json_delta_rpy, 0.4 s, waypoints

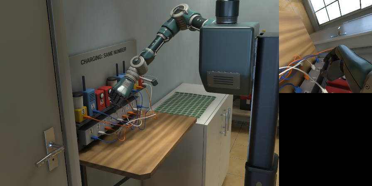R 520 -32 172, 47 15 -87, -21 98 5, 14, tips 14 26 123, 16 67 126, 6 44 74, -10 41 62, -22 39 58. Base. Camera -146 1043 625, 43 -85 -29, -90 -44 -3

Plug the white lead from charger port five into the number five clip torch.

{"arm": {"position": {"x": -1.2, "y": -2.9, "z": -34.5}, "rotation": {"roll": -19.0, "pitch": 6.4, "yaw": 7.2}, "grip": 0.14, "thumb": {"thumb_x": 0.8, "thumb_y": 0.5, "thumb_z": 0.7}, "index": {"index_x": -0.1, "index_y": 0.3, "index_z": 0.0}, "middle": {"middle_x": 0.0, "middle_y": -0.1, "middle_z": 0.0}, "ring": {"ring_x": 0.0, "ring_y": 0.0, "ring_z": 2.7}, "little": {"little_x": 0.3, "little_y": 0.0, "little_z": 0.5}}, "base": {"forward": -0.1, "left": 0.1, "turn_left": 0.0}}
